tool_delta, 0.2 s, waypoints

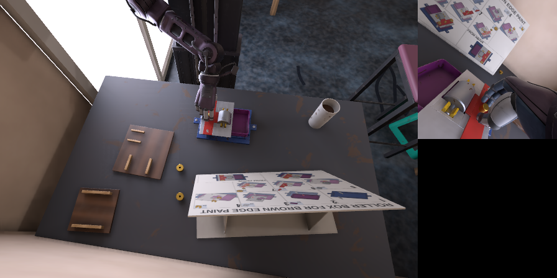R -2 636 388, 1 100 -7, -18 -7 -98, 19, tips 13 23 104, 20 55 105, 5 55 105, -9 34 55, -18 33 49. Base. Camera 694, -1 91 42, 100 1 0

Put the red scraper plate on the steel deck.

R500500496500500500505t500495501i500500500m500500500r500500500l500500501
